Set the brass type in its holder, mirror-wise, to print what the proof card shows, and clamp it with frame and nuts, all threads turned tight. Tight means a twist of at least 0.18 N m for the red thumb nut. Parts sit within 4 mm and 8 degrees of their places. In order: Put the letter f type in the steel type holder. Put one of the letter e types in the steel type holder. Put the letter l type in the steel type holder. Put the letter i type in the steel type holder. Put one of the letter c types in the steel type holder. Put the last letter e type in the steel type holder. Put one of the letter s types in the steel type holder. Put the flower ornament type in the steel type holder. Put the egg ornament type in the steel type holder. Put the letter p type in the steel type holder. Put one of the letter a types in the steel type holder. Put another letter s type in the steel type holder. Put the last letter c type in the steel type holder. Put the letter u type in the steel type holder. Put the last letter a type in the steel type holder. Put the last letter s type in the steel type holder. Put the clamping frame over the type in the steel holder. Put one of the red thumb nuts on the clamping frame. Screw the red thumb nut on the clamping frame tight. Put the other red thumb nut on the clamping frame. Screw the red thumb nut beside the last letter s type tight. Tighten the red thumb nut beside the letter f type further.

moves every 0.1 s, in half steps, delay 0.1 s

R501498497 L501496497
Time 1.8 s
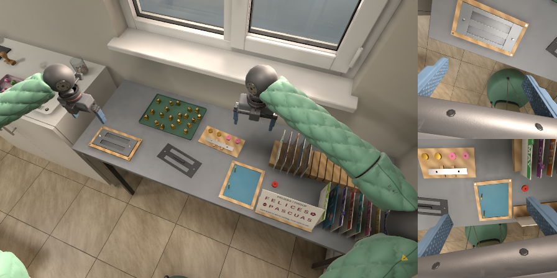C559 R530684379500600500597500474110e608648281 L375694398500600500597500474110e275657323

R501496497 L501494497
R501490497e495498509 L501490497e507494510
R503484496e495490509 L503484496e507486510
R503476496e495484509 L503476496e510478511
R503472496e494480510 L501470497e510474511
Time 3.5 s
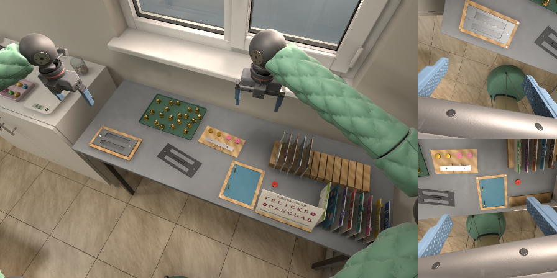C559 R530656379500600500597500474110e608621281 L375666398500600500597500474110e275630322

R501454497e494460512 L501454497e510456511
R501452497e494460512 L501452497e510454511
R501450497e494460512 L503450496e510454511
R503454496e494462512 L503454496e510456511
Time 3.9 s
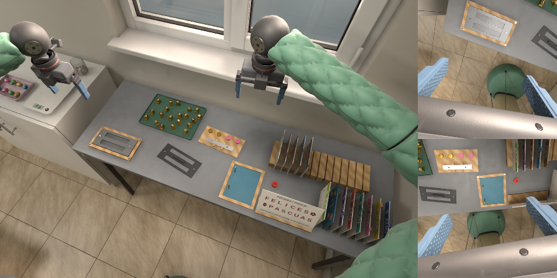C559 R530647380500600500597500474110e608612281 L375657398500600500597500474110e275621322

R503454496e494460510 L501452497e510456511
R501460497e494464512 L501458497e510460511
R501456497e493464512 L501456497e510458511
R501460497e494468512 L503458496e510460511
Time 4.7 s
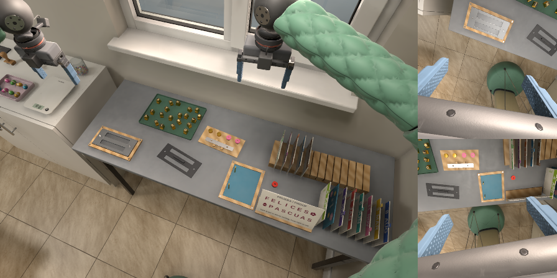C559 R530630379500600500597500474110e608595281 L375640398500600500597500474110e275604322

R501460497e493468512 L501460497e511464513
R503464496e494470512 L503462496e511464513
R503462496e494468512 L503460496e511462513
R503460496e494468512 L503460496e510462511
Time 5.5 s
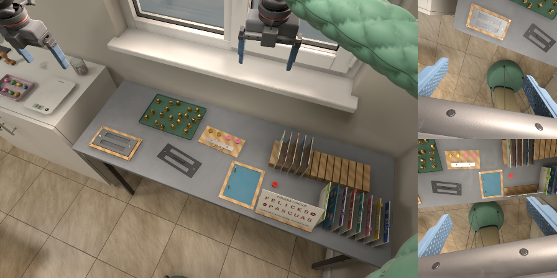C559 R530613380500600500597500474110e608579281 L375623398500600500597500474110e275588322

R502464495e494472512 L503462496e511466513
R503462496e494470514 L501462497e511464513
R501460497e494466514 L503458496e511460513
R501454497e493462512 L503454496e511456513
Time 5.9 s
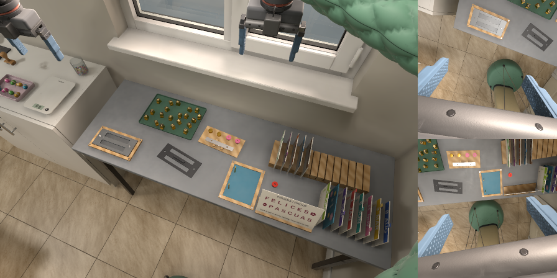C559 R530606379500600500597500474110e608571281 L375616398500600500597500474110e275580322

R503458496e493466512 L502456495e511460513
R503460496e493468512 L500460496e511462513
R503462496e494468514 L501460497e511462513
R500460496e494466514 L503458496e511460514
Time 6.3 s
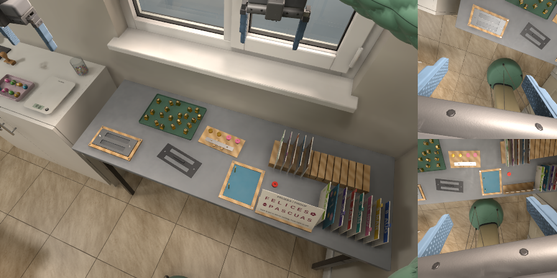C559 R530598380500600500597500474110e608563281 L375608398500600500597500474110e275572322

R501454497e493462512 L503454496e511456513
R503458496e493466512 L503458496e511460513
R503460496e493468512 L501460497e511462513
R502468495e494472514 L501466497e511464513
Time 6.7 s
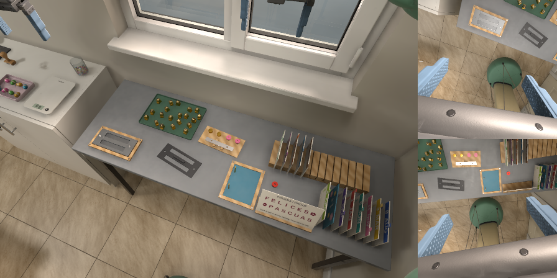C559 R530589380500600500597500474110e608554281 L375599398500600500597500474110e275563322

R500476496e494476514 L503474496e509468514
R501484497e494486514 L502482495e511480513
R503490496
L501494497
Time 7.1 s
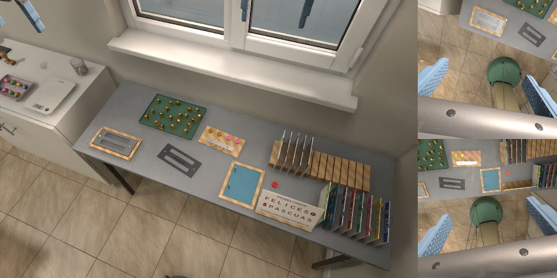C559 R529584380500600500597500474110e608548281 L375594398500600500597500474110e275557322

hold
hold
hold
hold
B502502502
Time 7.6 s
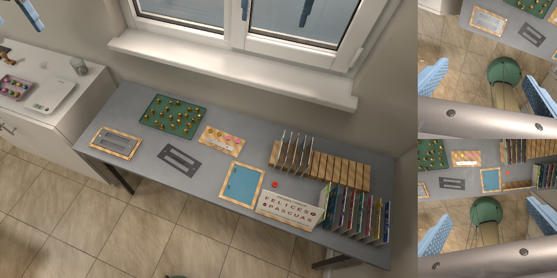C559 R530584380500600500597500474110e608548281 L375594398500600500597500474110e275557322

B507505505
B512508508
B515511511
B519515514
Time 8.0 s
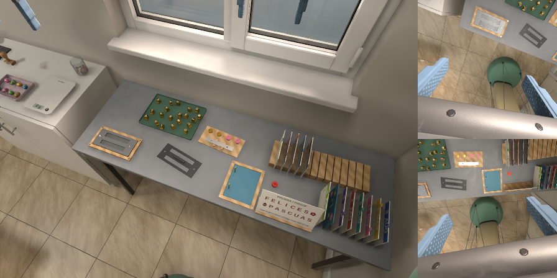C559 R527584383500600500597500475110e606548287 L372593400500600500597500476110e272557323

B523517516
B526519518
B528521520
B529522521
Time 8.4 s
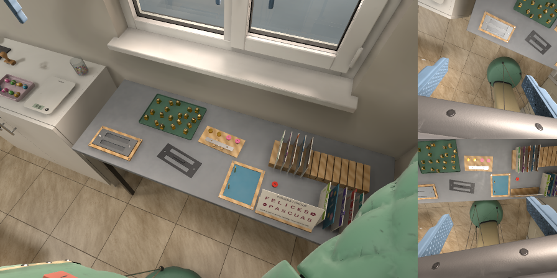C559 R513584399500600500598500480110e597548305 L358594409500600500598500480110e263557326

B529522522
B528522521
B527521520
B526520519
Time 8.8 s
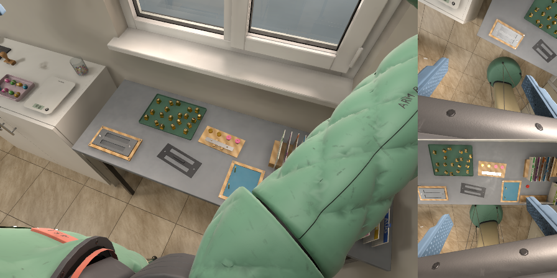C559 R495584418500600500599500486110e585548329 L339594417500600500599500486110e249557329

B523517517
B519514513
B515511511
B511508508
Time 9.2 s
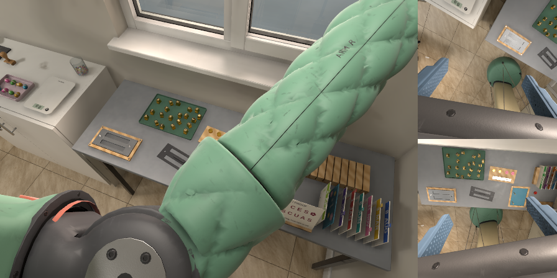C559 R479584432500600500600500491110e574548347 L324594424500600500600500491110e239557331

B506505505
hold
hold
hold
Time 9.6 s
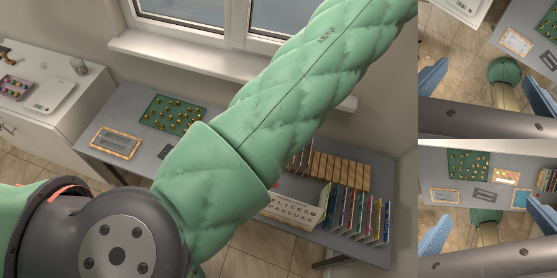C559 R475584435500600500600500493110e571548353 L320594425500600500600500493110e235557331

hold
hold
R500500500 E499501
E491517
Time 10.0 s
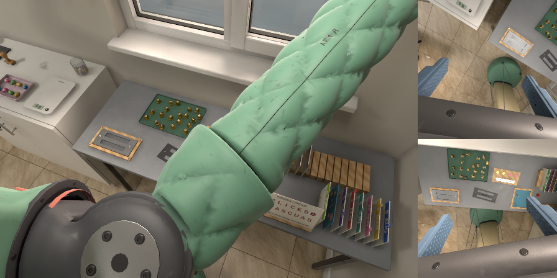C559 R475584435500600500600500493110e570548354 L320594425500600500600500493110e235557332

E476545
E460575
E450593
E452590
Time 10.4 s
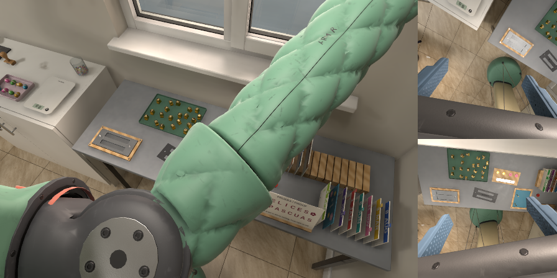C559 R475584436500600500600500493110e571548353 L319594425500600500600500493110e235557332

E466565
hold
hold
hold
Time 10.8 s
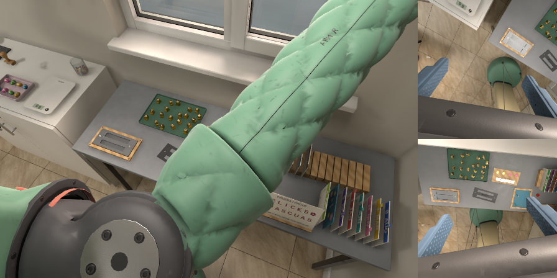C559 R475584435500600500600500493110e571548353 L320594425500600500600500493110e235557332

hold
hold
hold
R495518496498494501500
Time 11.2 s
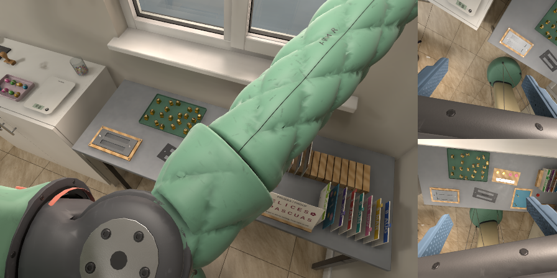C559 R475584435500600500600500493110e571548353 L320594425500600500600500493110e235557332

R486542496496488500500 L502496496
R477568499493480499500
R469586499493472499500e470540540
R466600496490464499500e468546541
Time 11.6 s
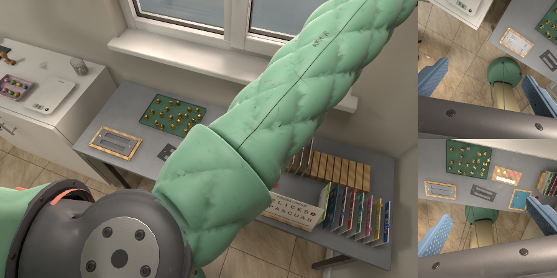C559 R471595435500600496600500504110e569552356 L320594425500600500600500493110e235557332

R463608496487456498500e459552549
R462614494485452497500e452558553
R463608496486450496500e446554554
R465614495485448495500e439556555
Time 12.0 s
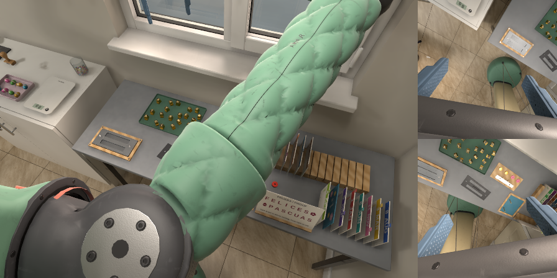C559 R463619435505599487593500536110e562562364 L320594425500600500600500493110e235557332

R466610496486446492500e436550553
R466612496488446491500e430550551
R465612499489446488500e424550553 Le509500516
R466606501490448487500e423550551
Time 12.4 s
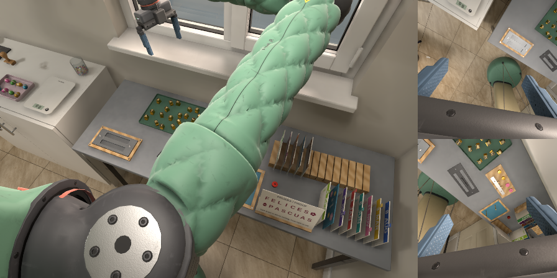C559 R455644435518597481572500570110e551572374 L320594425500600500600500493110e235558332

R465608499490448487500e419546548
R465618499493450488500e416556543
R465610504496454489500e419554539
R467596503497462490500e420548534
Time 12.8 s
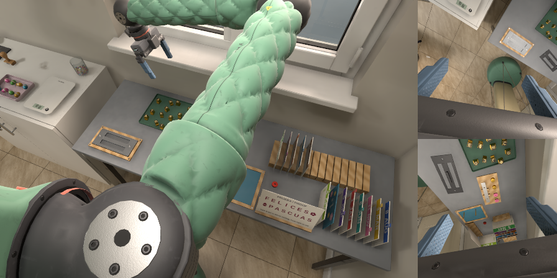C559 R447668436534593485541500591110e537582383 L319594425500600500600500493110e235557332

R472592500497470490500e428554527
R478566501501478493500e440538520
R486552499501486497500e453534515
R493522499
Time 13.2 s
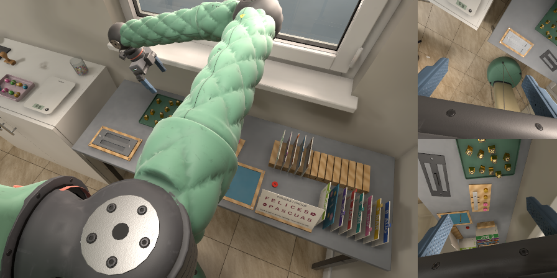C559 R441686437543590491521500598110e524590388 L320594425500600500600500493110e235556332

R501504497500498500500
hold
hold
hold
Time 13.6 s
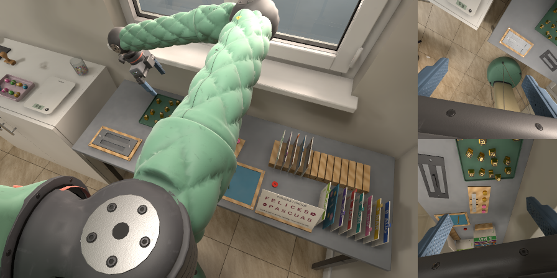C559 R440688437543590491519500598110e522591388 L320594425500600500600500493110e235556332

hold
R501494497
hold
R502494496
hold
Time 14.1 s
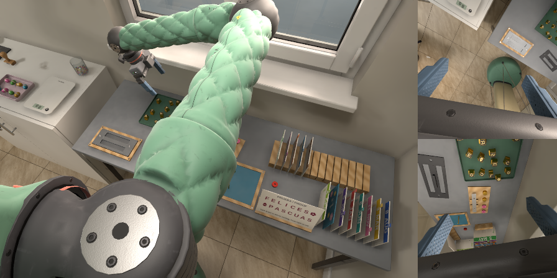C559 R440688437543590491519500598110e522591388 L319594425500600500600500493110e235556332

hold
hold
R499508498501512502460
R496520500502528503460
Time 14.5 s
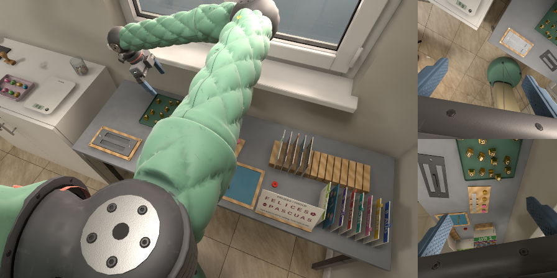C559 R440688437543590491520500598110e523591388 L320594425500600500600500493110e235556332

R493532499504542507460
R492538498505554509460
R491540500505564509460e491550496
R489540501506568510460
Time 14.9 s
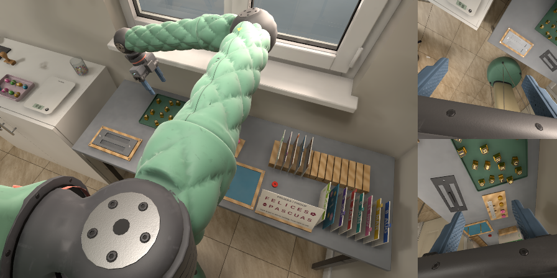C559 R438695437533592480552500585068e523599387 L320594425500600500600500493110e235556332

R489536501508570509466
R491534500508570507500
R489534501510570506500e500544488
R489532504512570505500e500536491
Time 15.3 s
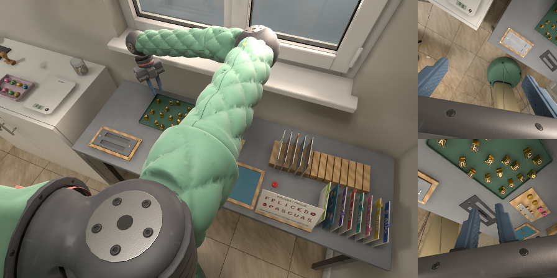C559 R435705438513595472591500542024e526610383 L320594425500600500600500493110e235557332

R490532506511570503500
R491532505511570503500
R494532506512570500500
R492530507513570499500e501530490
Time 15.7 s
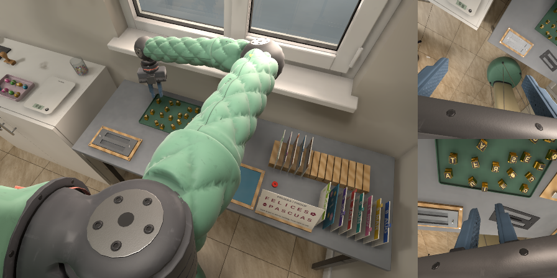C559 R433711440500597476600500498024e529615381 L319594425500600500600500493110e235557332

R494532506512568498500e496526493
R495530507510568497500e493528492
R497532506509572495500e490530494
R496534505510572494500e486530496
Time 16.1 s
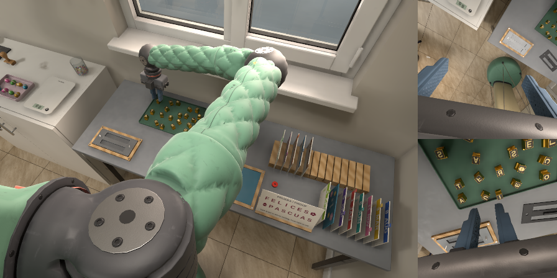C559 R431719442492599486586499449024e532620378 L320594425500600500600500493110e235557332

R497534506509570492500e482530497
R499536505507570492500e473528501
R499538505507570492500
R499538505507568492500
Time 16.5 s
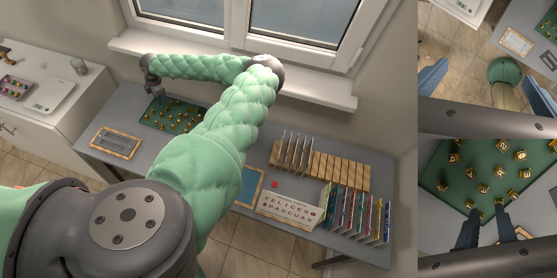C559 R430727443494600496548499412024e531625376 L320594425500600500600500493110e235557332

R499538503504562491500
R500536500502552492500
R500532500501532495500e465524504
R502530499501518497500e470520503
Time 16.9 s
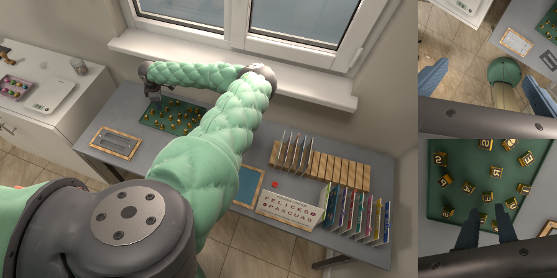C559 R430735444499600500508500400024e527631376 L320594425500600500600500493110e235557332

R502516499
hold
hold
hold
R502512496500502500500
